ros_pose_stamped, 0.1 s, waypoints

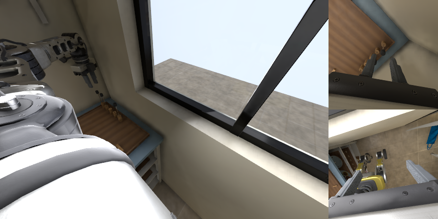R 249 -205 407, 0 0 -100, 0 -100 0, 110. L 249 736 194, 0 0 -100, 85 52 0, 34. Base. Head 43 44. Camera 100 56 538, 53 49 -69, 68 -73 0
right_pose: {position: {x: 0.2487, y: -0.2055, z: 0.4066}, orientation: {x: 1.000, y: 0.000, z: 0.000, w: 0.000}}
right_gripper: {position: 0.1100}
left_pose: {position: {x: 0.2488, y: 0.7360, z: 0.1936}, orientation: {x: -0.488, y: -0.873, z: 0.000, w: 0.001}}
left_gripper: {position: 0.0345}
base: {forward: 0.0000, left: 0.0000, turn_left: 0.000}
head: {pan: 0.751, tilt: 0.760}

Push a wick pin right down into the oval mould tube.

right_pose: {position: {x: 0.2491, y: -0.2048, z: 0.4057}, orientation: {x: 1.000, y: 0.000, z: 0.000, w: 0.000}}
left_pose: {position: {x: 0.2493, y: 0.7354, z: 0.1543}, orientation: {x: -0.491, y: -0.871, z: 0.001, w: 0.000}}
base: {forward: -0.0005, left: -0.0002, turn_left: 0.000}
head: {pan: 0.743, tilt: 0.759}
